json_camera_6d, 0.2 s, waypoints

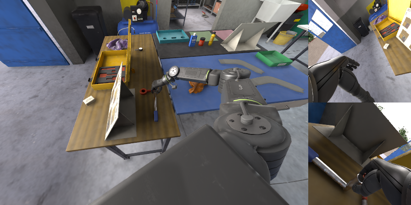R 7 -71 736, -17 59 79, -98 -7 -17, 10, tips 12 23 104, 13 55 105, 6 37 58, -8 34 52, -17 33 47. L -521 122 147, 0 59 81, 52 69 -50, 81, tips 13 10 103, 18 -89 104, 3 -89 105, -11 -90 102, -24 -88 86. Base. Head -31 54. Camera 1413, 0 -59 -81
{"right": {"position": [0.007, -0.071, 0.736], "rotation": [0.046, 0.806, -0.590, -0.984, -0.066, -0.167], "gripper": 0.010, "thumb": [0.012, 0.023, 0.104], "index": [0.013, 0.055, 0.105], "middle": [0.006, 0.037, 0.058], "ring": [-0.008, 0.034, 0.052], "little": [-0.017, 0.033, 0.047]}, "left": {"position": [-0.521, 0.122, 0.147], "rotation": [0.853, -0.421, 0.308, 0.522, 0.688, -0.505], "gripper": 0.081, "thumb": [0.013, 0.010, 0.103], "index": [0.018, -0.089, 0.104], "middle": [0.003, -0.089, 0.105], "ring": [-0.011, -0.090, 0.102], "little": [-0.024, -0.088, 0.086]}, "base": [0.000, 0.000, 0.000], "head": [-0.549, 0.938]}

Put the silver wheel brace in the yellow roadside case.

{"right": {"position": [0.007, -0.071, 0.736], "rotation": [0.045, 0.806, -0.590, -0.984, -0.067, -0.167], "gripper": 0.000, "thumb": [0.013, 0.028, 0.103], "index": [0.014, 0.049, 0.104], "middle": [0.006, 0.037, 0.055], "ring": [-0.008, 0.034, 0.050], "little": [-0.017, 0.033, 0.045]}, "left": {"position": [-0.521, 0.123, 0.147], "rotation": [0.853, -0.422, 0.306, 0.522, 0.688, -0.505], "gripper": 0.081, "thumb": [0.013, 0.010, 0.103], "index": [0.018, -0.089, 0.104], "middle": [0.003, -0.089, 0.105], "ring": [-0.011, -0.090, 0.102], "little": [-0.024, -0.088, 0.086]}, "base": [0.000, 0.000, 0.000], "head": [-0.548, 0.938]}
